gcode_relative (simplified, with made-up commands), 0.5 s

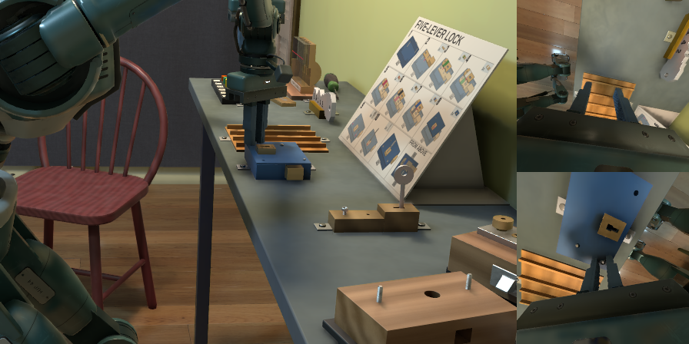R 410 72 43, 1 0 -100, -81 -59 -1, 14. L 443 326 148, 0 1 -100, 100 0 0, 41. Base. Camera 153 -1429 438, 17 94 -29, 99 -16 5

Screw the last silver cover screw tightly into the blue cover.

T1 G91 G1 X-0.1 Y0.4 Z0.2 A-0.3 B0.3 C63.7 S13.9
